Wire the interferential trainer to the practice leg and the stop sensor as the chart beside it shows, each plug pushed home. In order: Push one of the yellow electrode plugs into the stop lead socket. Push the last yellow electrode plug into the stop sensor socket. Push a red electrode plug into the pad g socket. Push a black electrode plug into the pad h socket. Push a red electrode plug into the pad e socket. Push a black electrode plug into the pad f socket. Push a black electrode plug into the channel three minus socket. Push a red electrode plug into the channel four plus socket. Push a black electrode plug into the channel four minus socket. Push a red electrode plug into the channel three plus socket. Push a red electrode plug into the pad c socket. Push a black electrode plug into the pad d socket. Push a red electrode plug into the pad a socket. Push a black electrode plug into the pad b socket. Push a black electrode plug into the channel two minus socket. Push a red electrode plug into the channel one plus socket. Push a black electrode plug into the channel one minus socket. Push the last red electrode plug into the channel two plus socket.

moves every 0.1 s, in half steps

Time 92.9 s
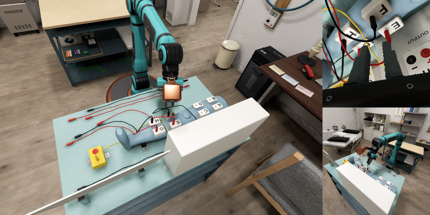C552 R514654370505592461600494497021

R376542498510532500500
R376542498510534500500
R376542498510534500500
R375540500508534501500
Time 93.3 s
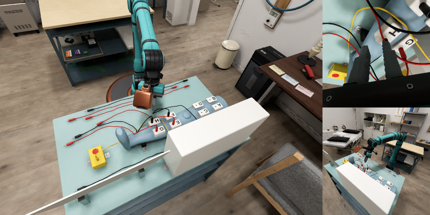C552 R492662369498594466597493476021

R375542500508534501500
R376542498510532500500
R376542498510532500500
R376542498510532500500
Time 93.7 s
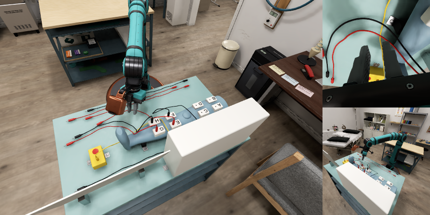C552 R470670369493596473590494457021

R376542498510534500500
R378540497510534500500
R378540497510534500500
R376542498508532501500
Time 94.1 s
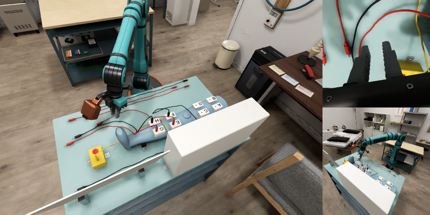C552 R451676368490597480581496441021

R382540499508530501500
R390536500508528501500
R410530499507524499500
R433522499506518501500
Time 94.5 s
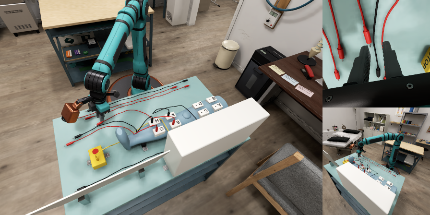C552 R430684368487598488568499426021

R460512501503510500500
hold
R494498502
hold
hold
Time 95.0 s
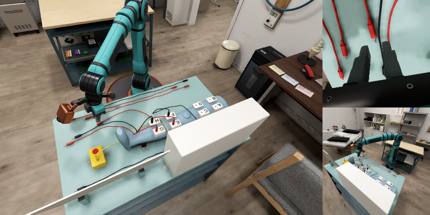C552 R427685368487599489565500424021

R498498501498500501494
R500502503498500504500
R500506503493500508500
R501512504488502514500
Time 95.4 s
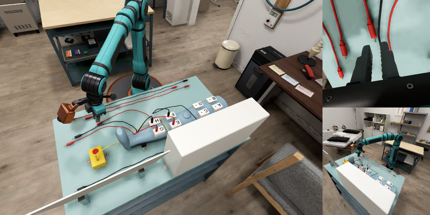C552 R426686368484598487565501424015

R499518506482502519500
R497522505477502526500
R497528505475500527500
R499528506479500525500
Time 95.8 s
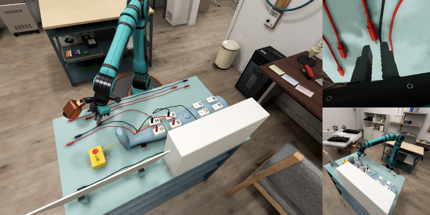C552 R426691368469592475564500423015

R502530509482500519500
R503528508488500514500
R503526508492500509500
R505520506
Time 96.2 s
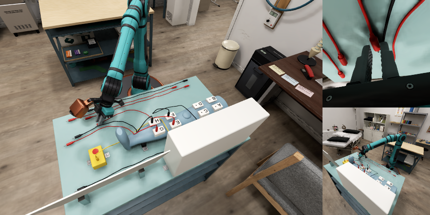C552 R426696369461587468564500423015

R504514505
hold
R501502504
hold
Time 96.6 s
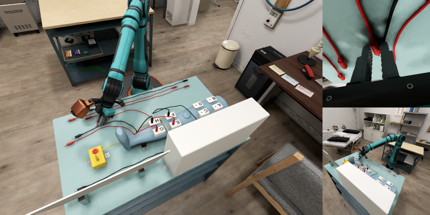C552 R427697369461586467564500423015

R501502504502500499485
hold
R500502503
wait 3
R502490503
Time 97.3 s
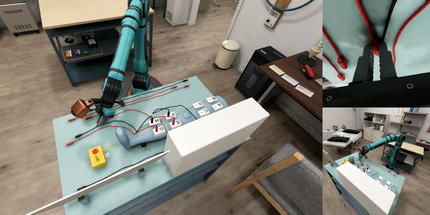C552 R427697369461586468564500424011

R508474504500498500500
R525454506500490500500
R546438507500482500500
R576432506500472500500
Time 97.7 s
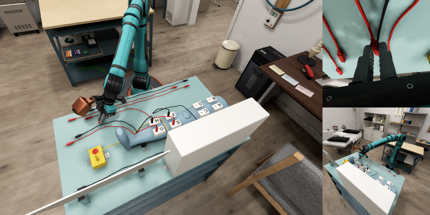C552 R429693370462586467567500426011

R599434506499464498500
R616438508499458498500
R621440509499456498500
R625442506499454498500
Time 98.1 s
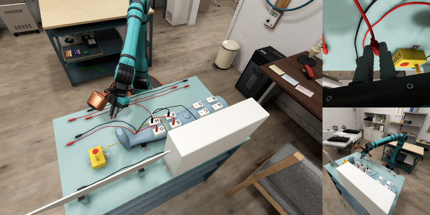C552 R450680371472586458584501445011

R625442506499454498500
R625442506499454498500
R625442506500454497500
R626440505500454497500
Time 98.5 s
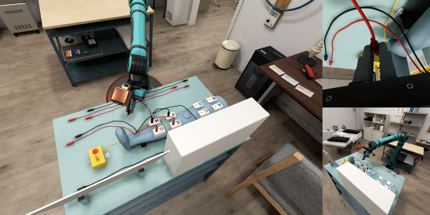C552 R472670371484586452596501470011

R625442503500454497500
R625442503499454498500
R624442502499452498500
R624442502499452498500
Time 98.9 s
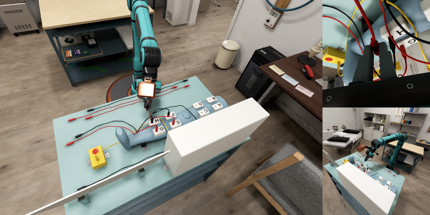C552 R494660372498586449600501499011

R624442499500454497500
R626442498500454497500
R623444497500454497500
R613454492499458498500
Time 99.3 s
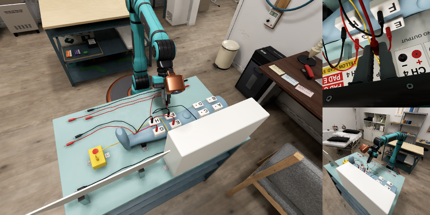C552 R516650371513586451596501527011

R600470485499464498500
R580494470500476497500
R562518459500484497500
R543538448
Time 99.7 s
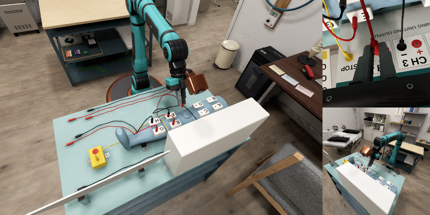C552 R532648366522586454590500543011

R533548446
R527548448
R526546452
R521538458
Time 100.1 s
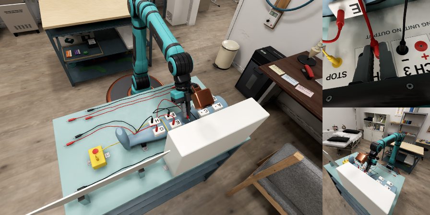C552 R538657357523586454590500544011

R517532466
R513522477
R509514485
hold
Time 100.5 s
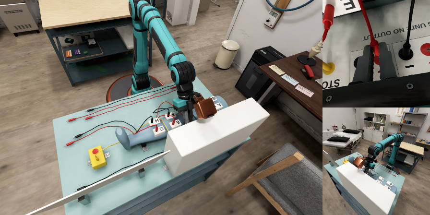C552 R540662351523586454590500544011

hold
hold
hold
R502498499
R503498495
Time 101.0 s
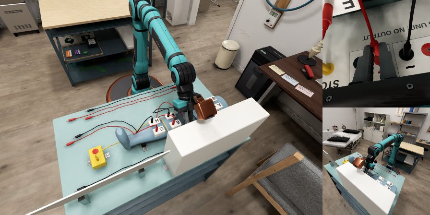C552 R541662351523586454590500544011

R504496492
R505496491
R505494491
R505496491
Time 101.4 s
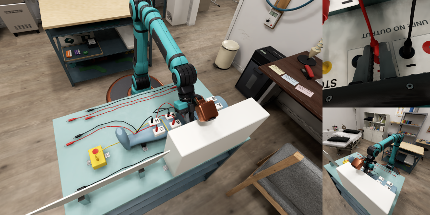C552 R542662349523586454590500544011

R505496491
R507498492
R505498491
R505498491
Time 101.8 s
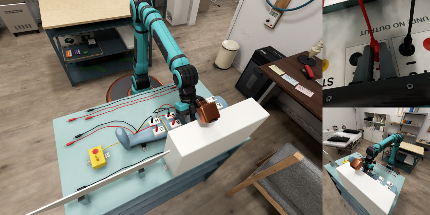C552 R543662347523586454590500544011

R507498489
R506498488
R507498487
R507498487
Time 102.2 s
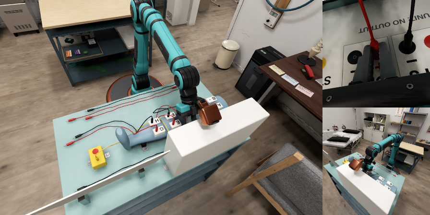C552 R543662345522586455590500544011

R507498487
hold
R500498500500500500500
R500498500496500498500
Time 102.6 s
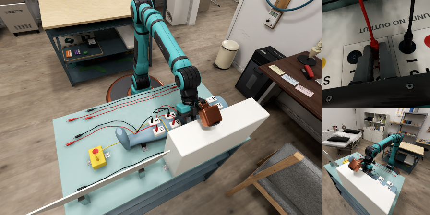C552 R543662345522587456590500544011

hold
hold
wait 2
R500496503500500500500
hold
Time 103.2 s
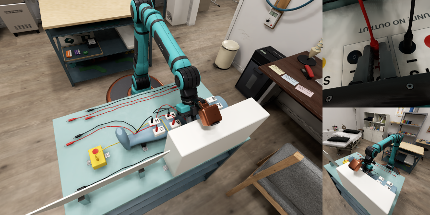C552 R543662345522587456590500544011

hold
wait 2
R500498503499500498510
R501496502496500498500
hold
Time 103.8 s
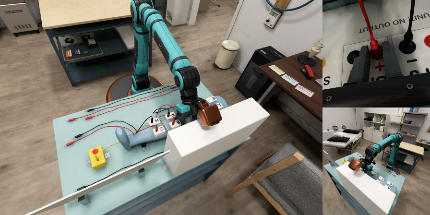C552 R543662345522587455590500544021

hold
hold
R498496504
R496490508
R493478513
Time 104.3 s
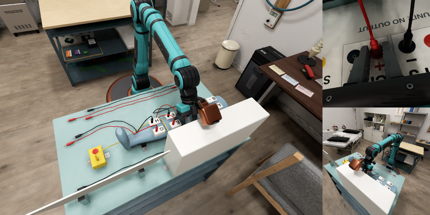C552 R543661345523586454590500544021

R488464527500504500500
R479448545502510499500
R468436563504516499500
R457432578506524498500
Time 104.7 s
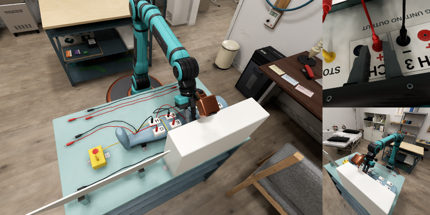C552 R540654352521586454592499540021

R443442576509528498500
R429462561509532498500
R412484537509532498500
R396510513509532498500
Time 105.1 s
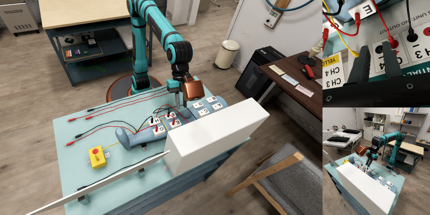C552 R528646363514588455597496522021

R384526498509532498500
R378536487510532500500
R376538485510534500500
R375538484510534500500
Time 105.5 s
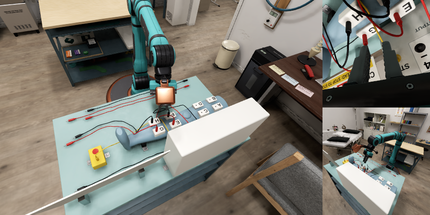C552 R507652361506591459600494502021

R376540485509534498500
R375538484507532499500
R375538484507532499500
R375540484510532500500
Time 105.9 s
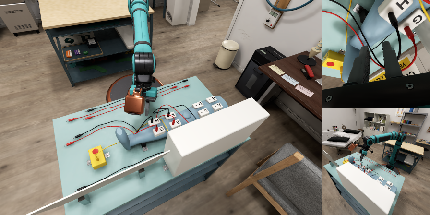C552 R485659359500593463598492481021

R376540485510532500500
R376540485510532500500
R376538485508532501500
R375538484508534501500
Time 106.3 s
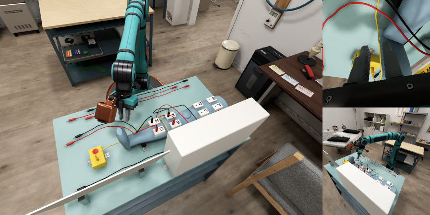C552 R463666356494595470592493461021

R375538484507534499500
R376538485509532498500
R378538484509532498500
R378538484510532500500
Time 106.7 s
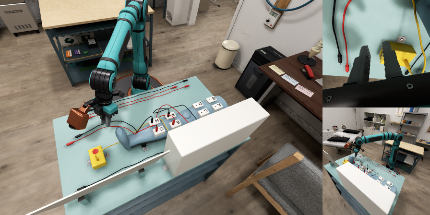C552 R441673353490597476582494443021

R377538483508532501500
R378540484510532500500
R381538485509530498500
R389534486507530499500
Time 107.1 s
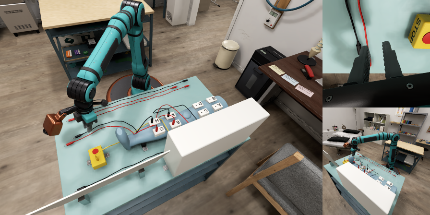C552 R419681350488598484569497428021

R404528489506524501500
R431520493506518501500
R456512496503512500500
R479504499
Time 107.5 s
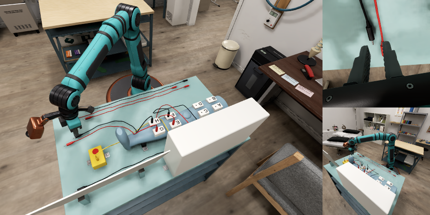C552 R405685348487599490559499419021

hold
hold
hold
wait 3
R502496503
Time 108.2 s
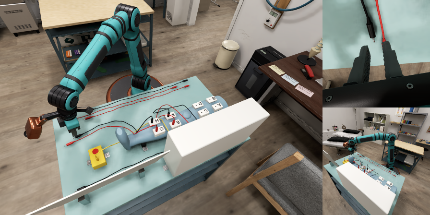C552 R404686348486598489558500419021

hold
hold
hold
R500500503498500504494
R500504503496502508500
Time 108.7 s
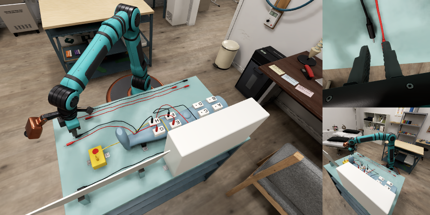C552 R404686348486598489558500419020

R499512506490504516500
R498518507485504522500
R496524508481506528500
R498524507481506530500
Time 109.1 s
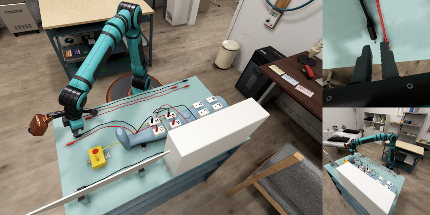C552 R404688348476596484557500418015

R501528507481506528500
R502528509485504522500
R503528508488502514500
R503526508
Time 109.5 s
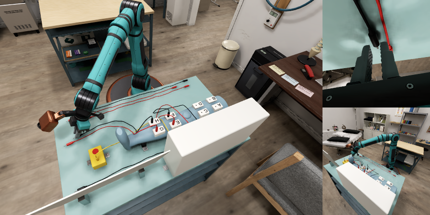C552 R404694349459588474554500416015

R505522506498500504500
R504514505
hold
hold
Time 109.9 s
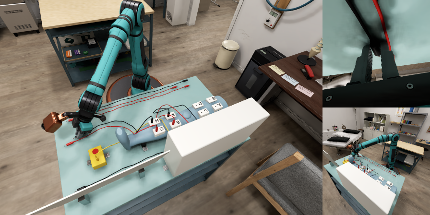C552 R405698350458587474554500416015

hold
R501498504500500500485
hold
hold
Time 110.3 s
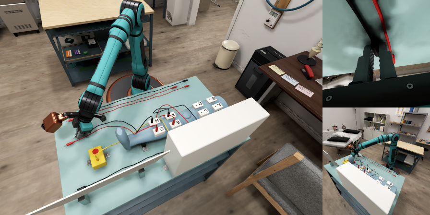C552 R405698350458587474554501416011

hold
hold
hold
R502484503
